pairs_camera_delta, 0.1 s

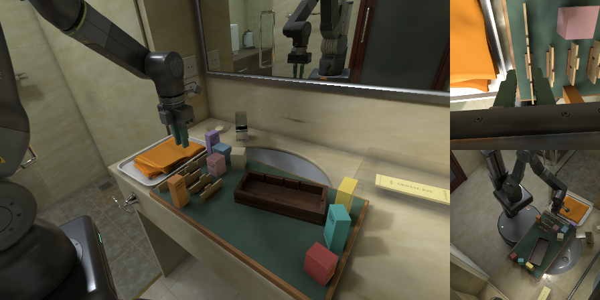R -134 -24 688, 9 85 51, 75 28 -59, 22. Camera 463, -10 -85 -52

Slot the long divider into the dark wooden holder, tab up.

position x=+11 y=+10 z=+7 rotation rx=+0.0 ry=-0.1 rz=-0.8
